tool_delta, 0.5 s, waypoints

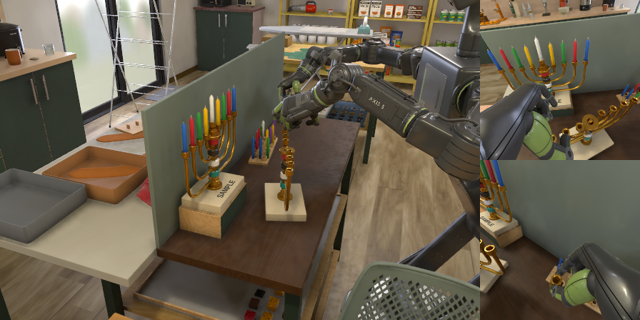R 181 503 1448, -2 87 -49, -100 1 5, 6, tips 14 32 125, 16 61 126, 7 45 62, -10 43 56, -22 42 51. L 151 409 1033, 7 86 50, 99 0 -13, 34, tips 15 -13 110, 15 -81 111, 6 -43 74, -10 -40 66, -22 -39 59. Base. Camera 1542, 0 45 89, 100 0 0

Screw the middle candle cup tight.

R500499499500500500494t502516495i502485495m500500500r500500500l500500500 L501501500500500500499t500500500m500500500r500500500l500500500 B522544492
